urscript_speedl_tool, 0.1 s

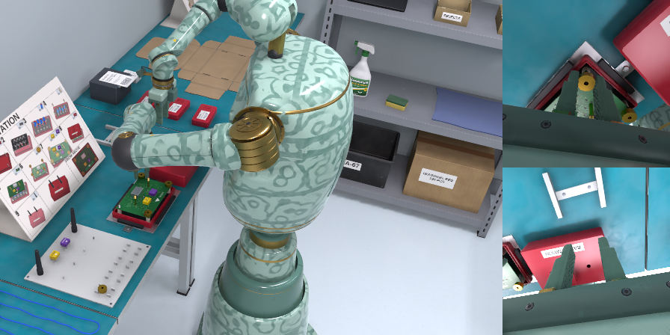R -183 1096 1646, 0 100 1, 31 -1 95, 32. L -223 1178 1448, 0 100 0, 98 0 22, 20. Base. Camera 1226, 6 61 79, 100 -10 0

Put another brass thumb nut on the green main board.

speedl(in_tool([0.000, 0.000, 0.000, 0.00, 0.00, 0.00]), a=5) # right
rq_move(181) # right
speedl(in_tool([0.000, -0.001, 0.005, 0.00, 0.00, 0.02]), a=5) # left
rq_move(182) # left
set_base([0.000, 0.000, 0.00])
